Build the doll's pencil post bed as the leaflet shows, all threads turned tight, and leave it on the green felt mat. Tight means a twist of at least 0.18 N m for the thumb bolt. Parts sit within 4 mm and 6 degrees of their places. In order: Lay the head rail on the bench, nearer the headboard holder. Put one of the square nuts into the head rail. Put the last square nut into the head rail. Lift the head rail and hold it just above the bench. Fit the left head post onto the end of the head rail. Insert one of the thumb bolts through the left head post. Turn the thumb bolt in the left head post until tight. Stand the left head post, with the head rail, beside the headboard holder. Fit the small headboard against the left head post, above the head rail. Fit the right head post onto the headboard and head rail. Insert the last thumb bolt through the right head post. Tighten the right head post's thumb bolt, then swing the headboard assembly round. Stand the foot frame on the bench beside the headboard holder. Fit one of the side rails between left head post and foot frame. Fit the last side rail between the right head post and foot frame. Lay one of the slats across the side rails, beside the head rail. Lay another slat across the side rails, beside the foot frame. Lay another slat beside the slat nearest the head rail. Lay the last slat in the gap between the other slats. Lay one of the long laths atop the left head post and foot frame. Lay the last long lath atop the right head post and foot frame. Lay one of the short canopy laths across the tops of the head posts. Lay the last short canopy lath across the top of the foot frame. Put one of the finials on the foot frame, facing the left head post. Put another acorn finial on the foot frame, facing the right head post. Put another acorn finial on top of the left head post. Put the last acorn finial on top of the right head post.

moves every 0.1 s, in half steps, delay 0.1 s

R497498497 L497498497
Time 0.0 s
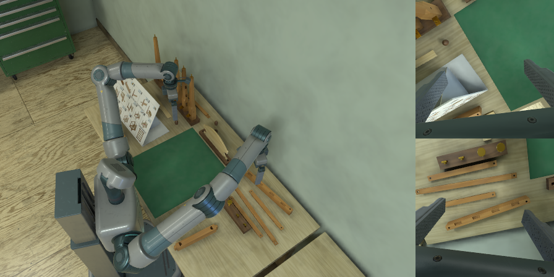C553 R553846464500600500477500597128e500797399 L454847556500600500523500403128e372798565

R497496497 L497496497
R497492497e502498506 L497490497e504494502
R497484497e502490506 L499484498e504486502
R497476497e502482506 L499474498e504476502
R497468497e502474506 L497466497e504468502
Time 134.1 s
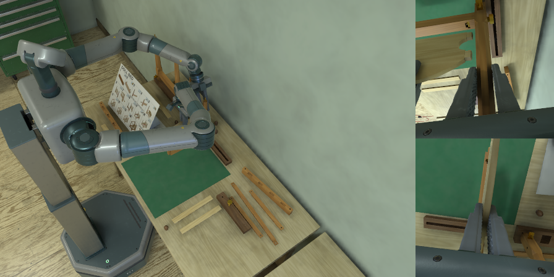C553 R469858538498600499443500582009e492772458 L496850557522590462583504556024e400772603

R500496500
R503496503
R506496506498500501500
R508498510
R510498509
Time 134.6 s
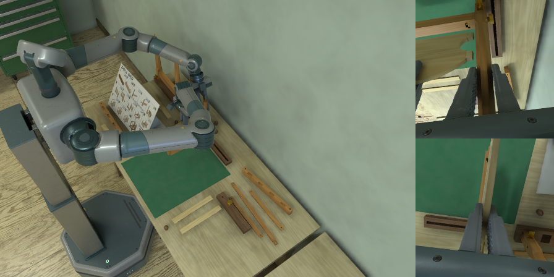C553 R470858539498600499443500582009e492772459 L496850557522590462583504556024e400772603

R510498509
R509498508
R509498508
R508498506
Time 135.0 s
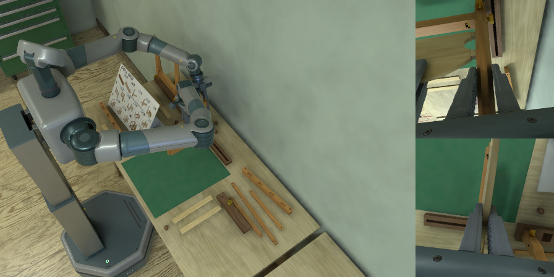C553 R472858540498600498443500582009e491772460 L496850557522590462583504556024e400772603

hold
hold
hold
L496496499
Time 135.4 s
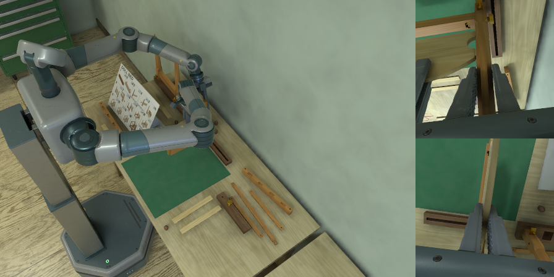C553 R473859541498600499443500582009e491772461 L496850557522590462583504556024e400772603

hold
hold
hold
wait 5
L496498499500500500524
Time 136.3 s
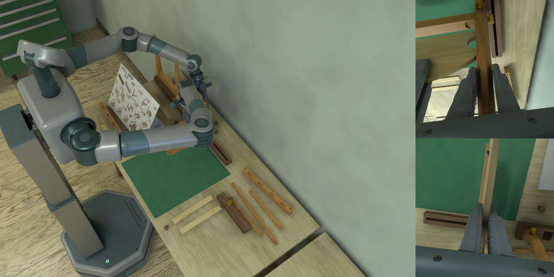C553 R473859541498600499443500582009e491772461 L496850557522590462583503556024e400772603

hold
hold
L497498499
L496494501
L495484504502500499500
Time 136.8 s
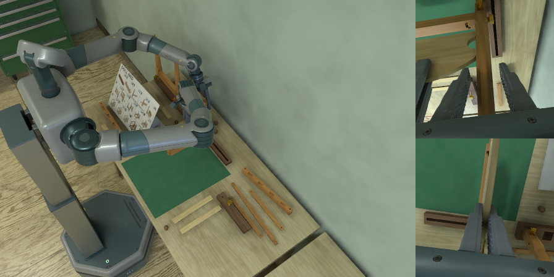C553 R473858541498600498443500582009e491772461 L496850557522590462583503556048e400772603

L491466511
L483436525
L475410538
L468386549502502499500
